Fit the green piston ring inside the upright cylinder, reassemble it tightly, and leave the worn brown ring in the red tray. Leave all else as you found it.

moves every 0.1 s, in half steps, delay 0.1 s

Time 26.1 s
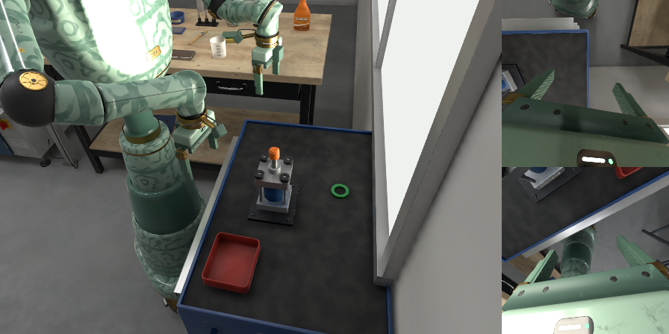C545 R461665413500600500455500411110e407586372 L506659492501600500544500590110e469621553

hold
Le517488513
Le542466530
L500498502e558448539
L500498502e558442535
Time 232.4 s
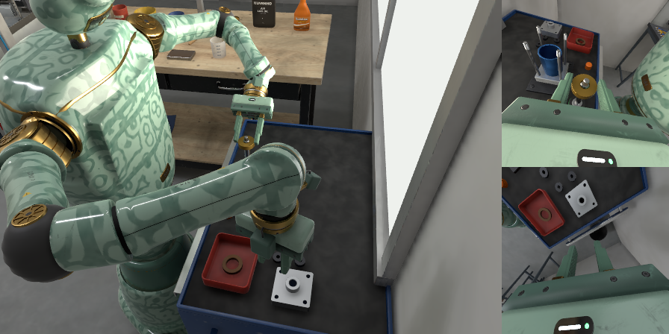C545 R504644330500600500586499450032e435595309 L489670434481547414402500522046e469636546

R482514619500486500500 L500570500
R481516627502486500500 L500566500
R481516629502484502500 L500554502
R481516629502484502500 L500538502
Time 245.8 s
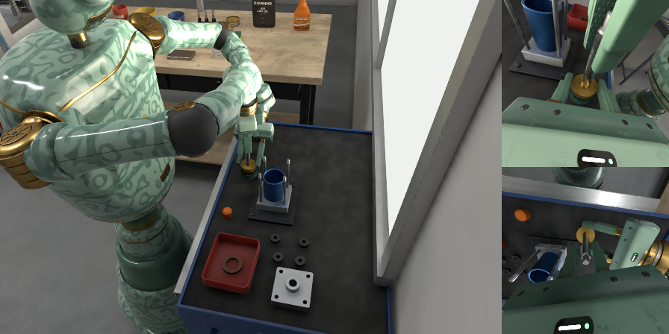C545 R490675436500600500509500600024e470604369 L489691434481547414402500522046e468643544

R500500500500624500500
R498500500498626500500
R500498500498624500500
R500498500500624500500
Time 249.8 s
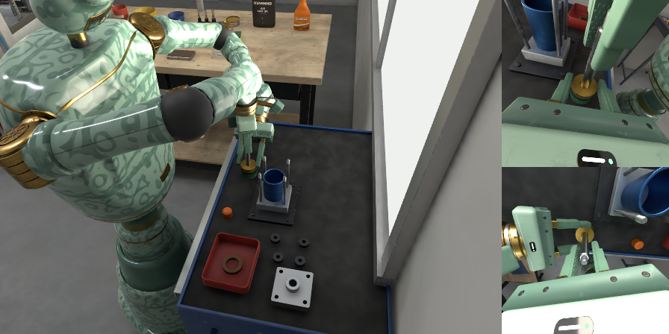C545 R490675436500600500492500400024e469596371 L489691435481547414402500522046e468644544

R498500500500624500500
R500500500500622500500
R500498500500622500500
R498498500500622500500
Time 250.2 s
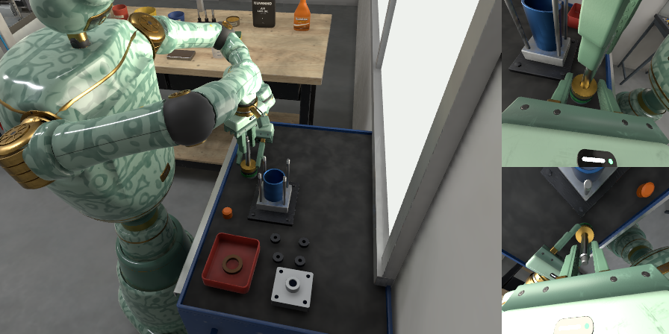C545 R490675436500600500418500443024e469598370 L489691435481547414402500522046e468644544

R498500500500624500500
R500500500498622500500
R500500500498622500500
R498500500500622498500
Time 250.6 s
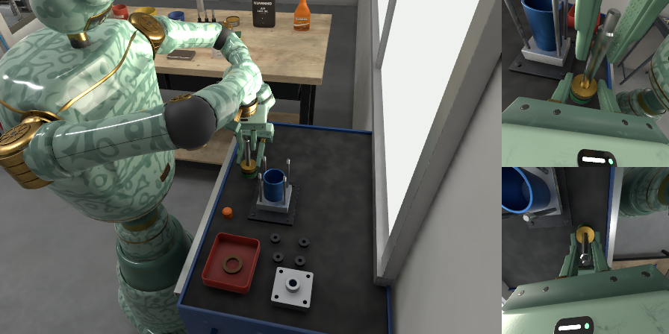C545 R490675436499600500404500527024e469600370 L489691435481547414402500522046e468644544

R498500500500624498500
R500498500500624500500
R500500500498622500500
R500500500498622500500
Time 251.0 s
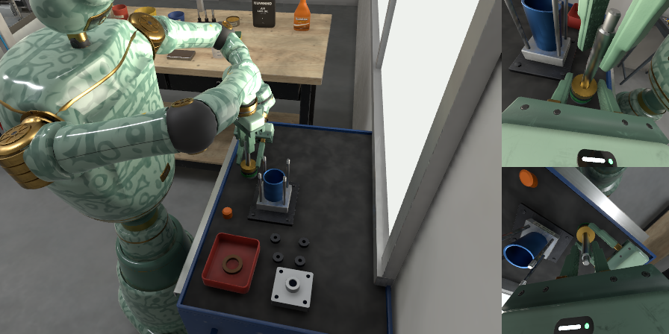C545 R490675436500600500460500592024e470602369 L489691435481547414402500522046e468644544

R498500502500622500500
R500498500500622500500
R498500500500624500500e502518492
R498500500498624500500
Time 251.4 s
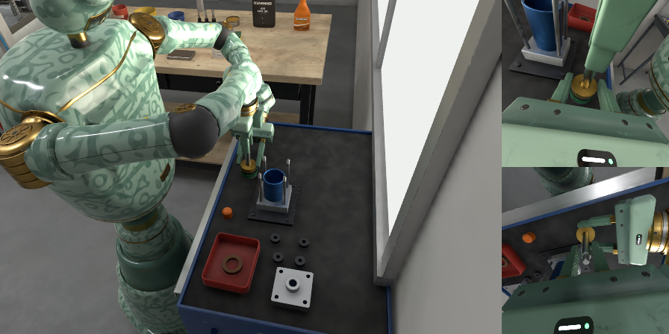C545 R490675436500600500545500589024e470604368 L489691435481547414402500522046e468644544

R498500500498612500483
R500498500500558500500
R500500500500494500500
R498500500500434500500
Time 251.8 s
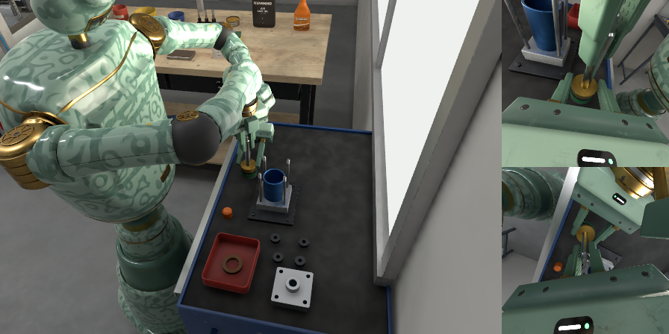C545 R490675436500600500587500549015e470606368 L489691434481547414402500522046e468644544

R498500500500396500500
R498500500500378500500
R500500500500374500500
R500500500500376500500
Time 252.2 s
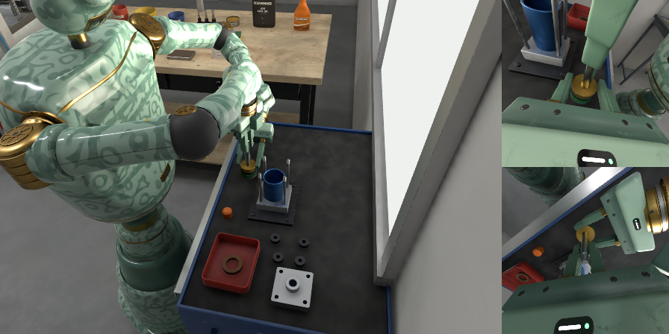C545 R490675436500600500532500595015e470603369 L489691434481547414402500522046e468644544

R500498500500376500500
R498498500500374500500
R498498498500374502500 L500500502
R498498498500376502500
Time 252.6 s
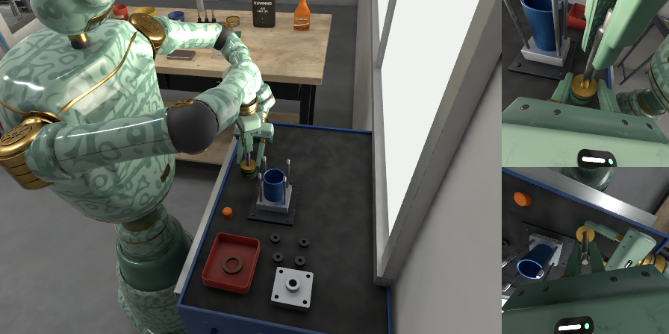C545 R490675436500600500445500584015e469600370 L489691434481547414402500522046e468644544

R500498498500376500500
R500498498500376500500
R500498498500376500500
R500498498500376500500
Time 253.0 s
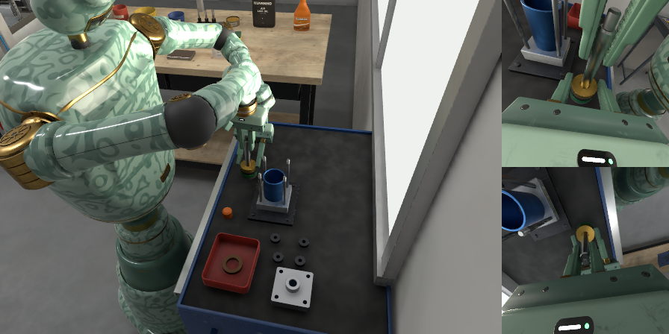C545 R490675436500600500400500510015e469598370 L489691434481547414402500522046e468644544

R500498498500376500500
R500498498500376500500 L500500502
R500498498498380500500
R500498498498402500500
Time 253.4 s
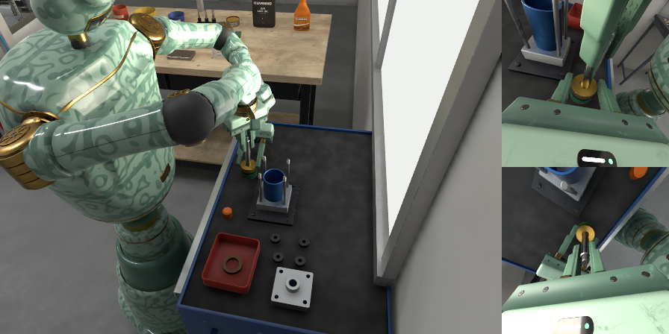C545 R490675436500600501430501429015e469597371 L489691434481547414402500522046e468644544

R500498498498426500500
R500498498500440500500
R500498498500442500500
R500498500498440500500 L498500502
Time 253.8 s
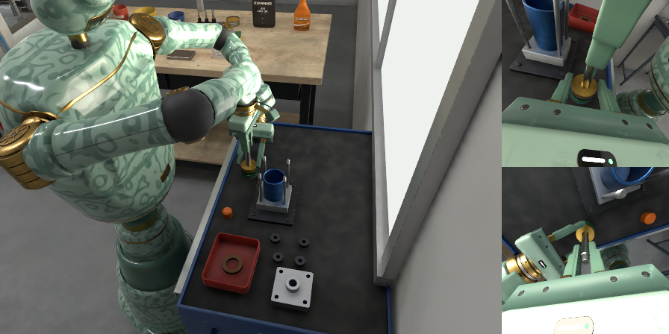C545 R490675436500600501475501403015e468596371 L489691434481547414402500521046e468644544

R498498500498440500500
R498498500500440500500
R498498498500444502500
R498498498500464500500
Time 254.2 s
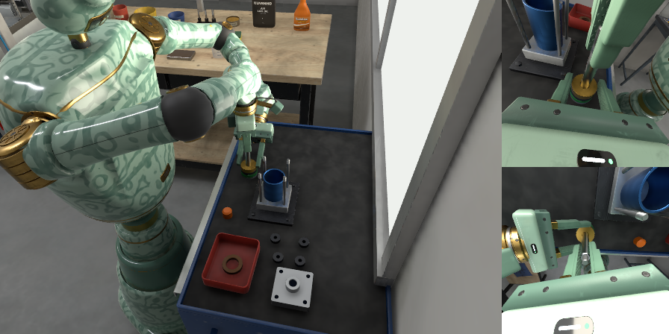C545 R490675436500600501517500401016e468596371 L489691434482547414402500521046e468644544

R498498500498484500500
hold
hold
R498498498500470500500
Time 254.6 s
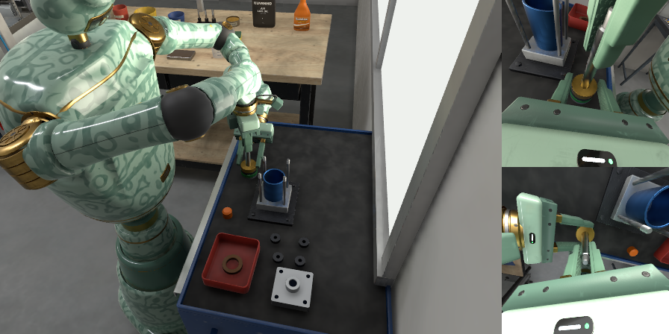C545 R490675436500600500528500404015e468596372 L489691435481547414402500521046e468644544

R498498498500442500500
R500498498500428500500
R500498500500430500500
R500498500500454500500
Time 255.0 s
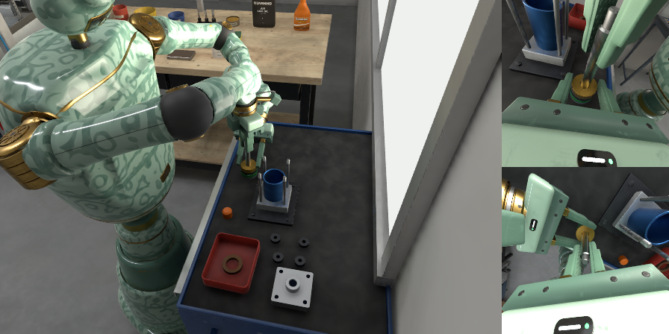C545 R490675436500600500562500421016e468595372 L489691434482547414402500521046e468644544

hold
hold
hold
hold
L498502502500502500524
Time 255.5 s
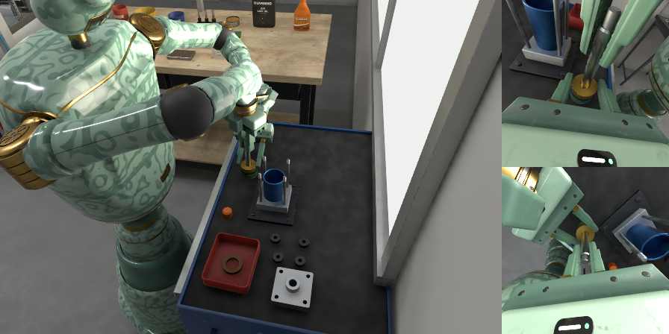C545 R490675436500600500572500430015e468595372 L489691434482547414402500521046e468644544

hold
L500498500
hold
hold
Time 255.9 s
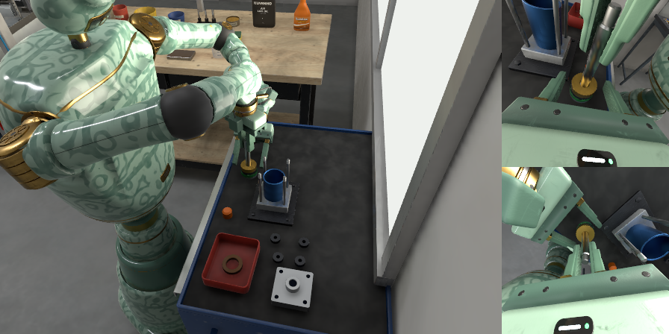C545 R490675436500600500572500431015e468595372 L489691435481547414402500522070e468644544

hold
R500478500500506500500 L501492514
R500452498500516500500 L506482532
R504416492500532498500 L509466553504500498500
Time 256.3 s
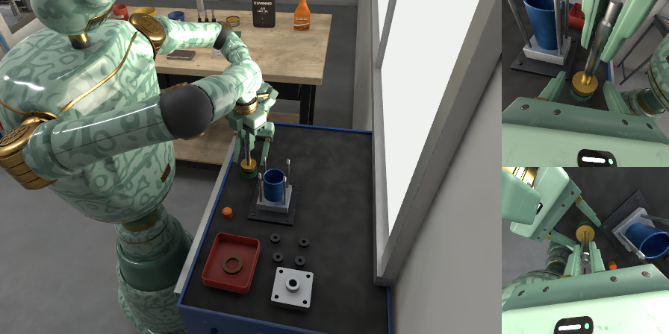C545 R490671436500600500568500427015e467593371 L490690438481547414402500522070e467642546

R509388484500544498500 L513452565508500498500
R520372469500552500500 L516434575514500497500
R528374455500554500500 L518422579518500497500
R541382438500556498500 L518420579520500497500
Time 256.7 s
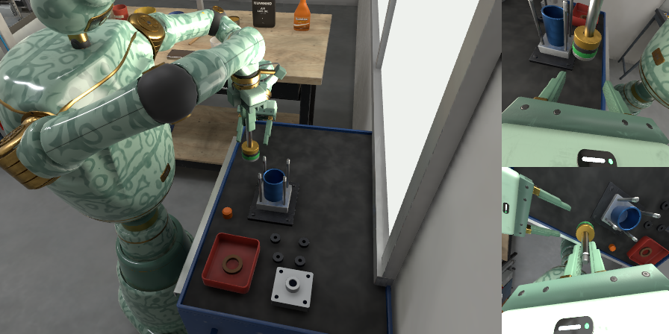C545 R494647430499600500539500408015e462580366 L493677453482555418402500521070e460631554

R550396427500556498500 L514428571518502497500
R554430417500552500500 L509446553514502497500
R554466419500548500500 L506464534510500499500
R541524436500546500500 L505482516
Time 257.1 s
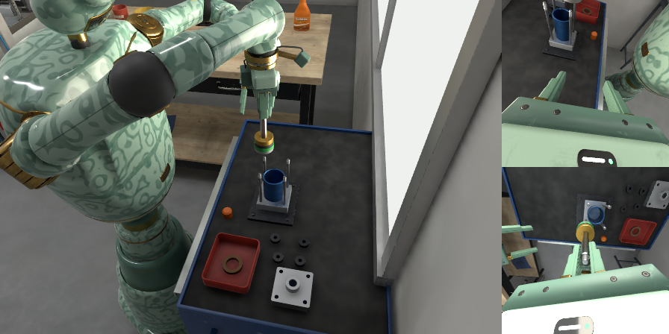C545 R504632414499600500503500400015e458574359 L495666465484564425402500521070e455623558

R526566459500542498500 L502494506502502500500
R511574481500534500500
R502552492498524500500
R498526498
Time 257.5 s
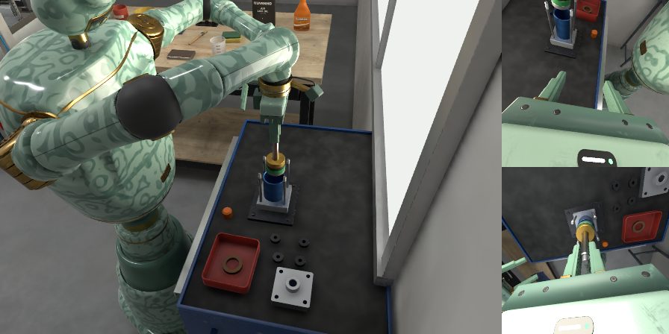C545 R508645408500600500477500403015e461581355 L496665465483564425402500522070e455623558

R496506502500504500500
hold
hold
hold
hold
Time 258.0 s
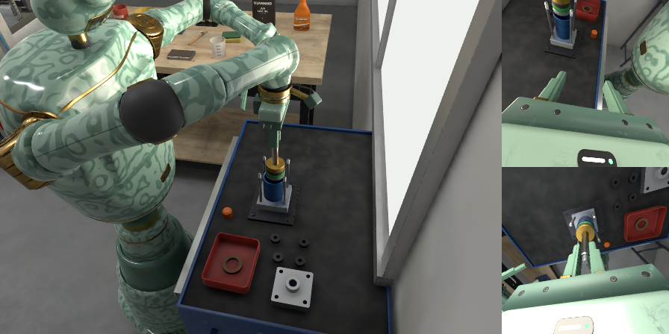C545 R508647409500600500476500403015e461581355 L496665465483564425402500522070e455623558

R498496498
hold
hold
R498494500
hold
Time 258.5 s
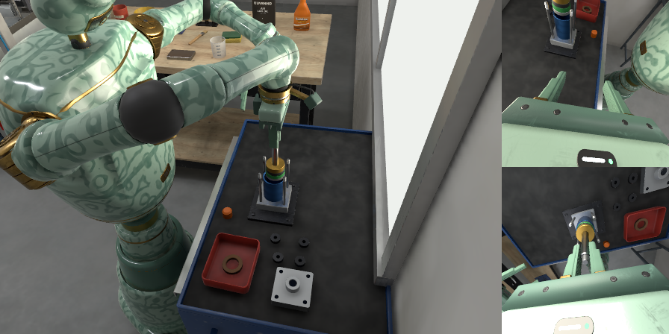C545 R508647408500600500476500403015e461581354 L496665465483564425402500522070e455623558

hold
R496498500
R494500502
R494502502
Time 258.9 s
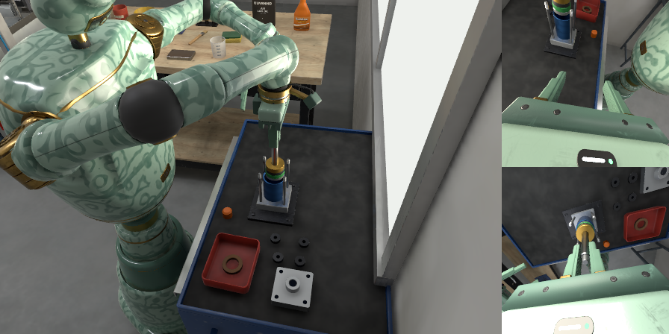C545 R507647408500600500476500403015e461581354 L496665465483564425402500522070e455623558

R496504502
R498508500
R498508500
R498508500
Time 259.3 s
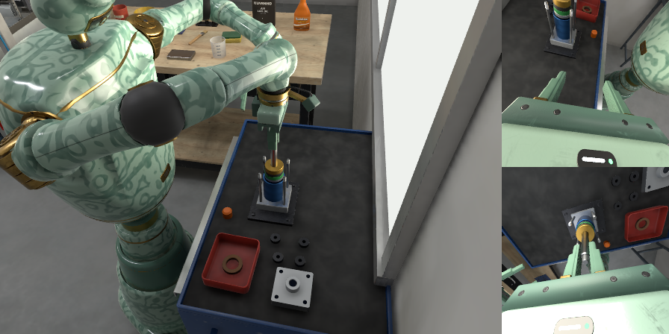C545 R507649409500600500476500403015e461582354 L496665465483564425402500522070e455623558

R498508500
R498508500
R498508500
R498506500
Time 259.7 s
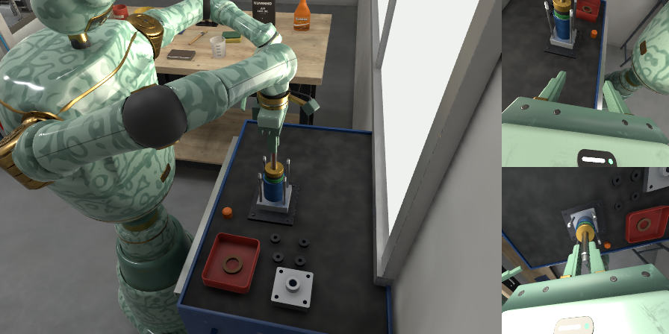C545 R507651409500600500476500403015e462584354 L496665465483564425402500522070e455623558

R498502500
hold
hold
R498510500
R498524500
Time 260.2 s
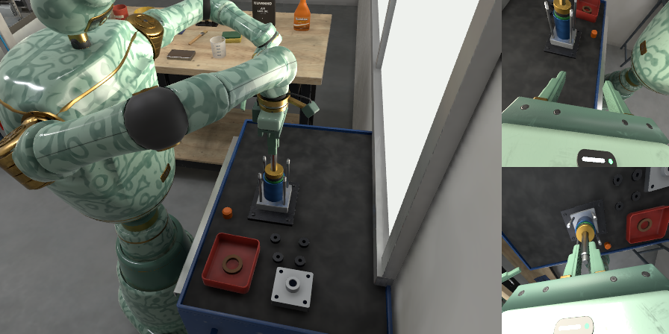C545 R507652409500600500476500403015e462585354 L496665465483564425402500522070e455623558

R498534500
R500536500
R498536500
R498532500
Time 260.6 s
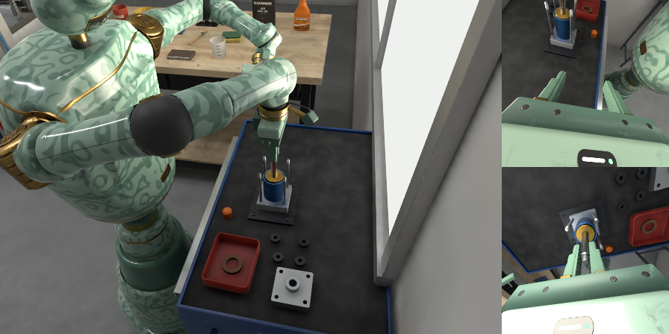C545 R507660409500600500476500403015e464589353 L496665465483564425402500522070e455623558

R498524500
R498516500
R498508500
hold
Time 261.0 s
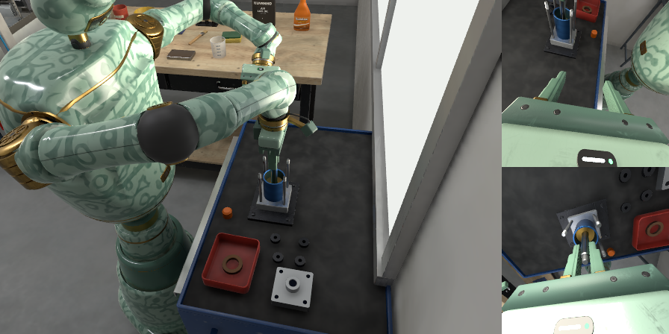C545 R507665409500600500476500403015e465591353 L496665465483564425402500522070e455623558

hold
hold
R500496500
hold
hold
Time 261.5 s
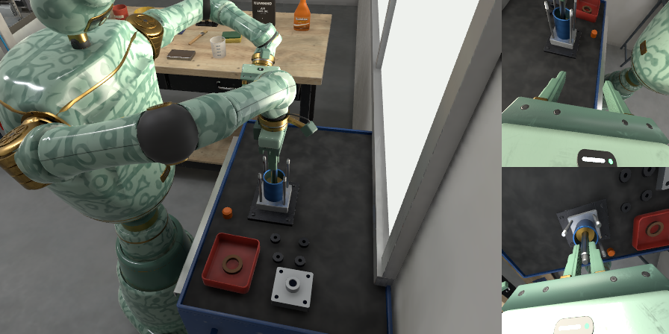C545 R507665409500600500476500403015e465591353 L496665465483564425402500522070e455623558

hold
R498500500500500500517
hold
hold
hold
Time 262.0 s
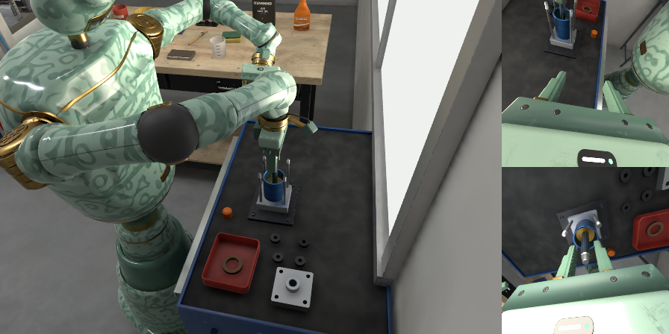C545 R507665409500600500476500403032e465591353 L496665465483564425402500522070e455623558

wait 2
R498482500
R498462498500502500500
R498428496500518498500
R501402490500536500500
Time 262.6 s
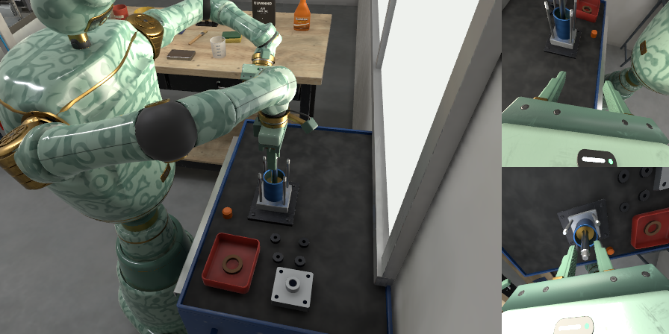C545 R507660408500600500474500403032e463587353 L496665465483564425402500522070e455623558

R501390474500546500500
R505398452500550500500
R508440422500550500500
R511490398500550500540
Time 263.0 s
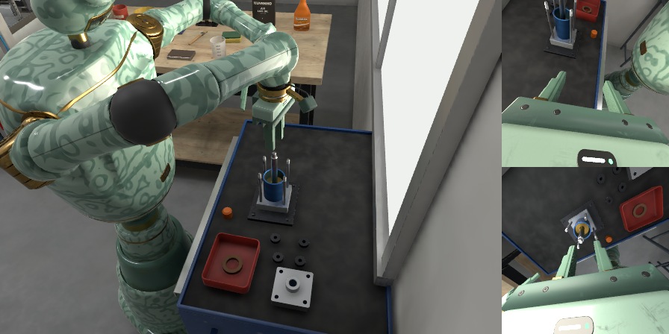C545 R508639401501600500444501417032e457577348 L496665466483564425402500522070e455623558

R514538389500552502540
R514566393498554502540
R511582400498554500534
R511588406498554500500
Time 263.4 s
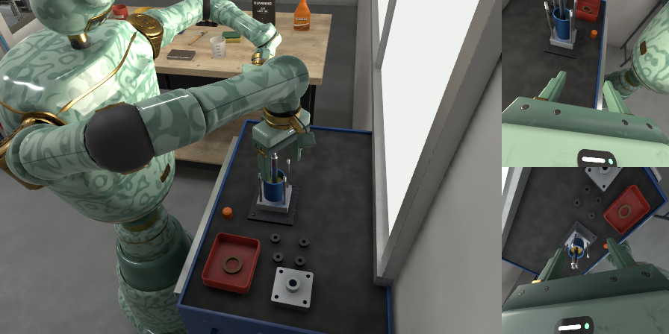C545 R511648379500600500417500444092e453584334 L496665465483564425402500522070e455623558

R509590408500552500500
R511592408500554500500
R511594410500554498500
R510594414498552498500
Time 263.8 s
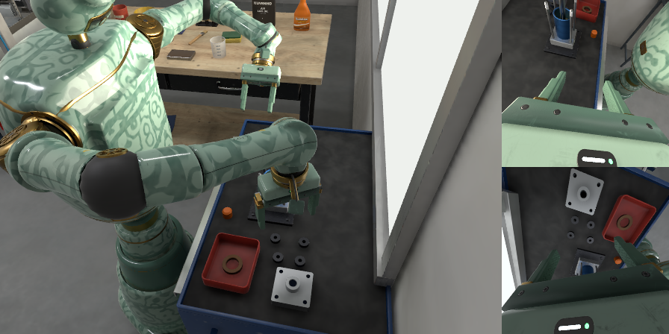C545 R513667360499600501402500481102e452595324 L496665465483564425402500522070e455623558

R508594424498550500500
R507586436500546500500
R504568456500534500500
R501546476498522498500
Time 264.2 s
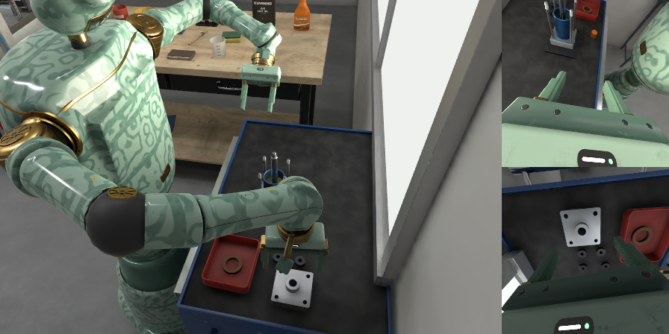C545 R515686344499600501401499515102e452606320 L496665465483564425402500522070e455623558

R500522492498510498500
hold
hold
hold
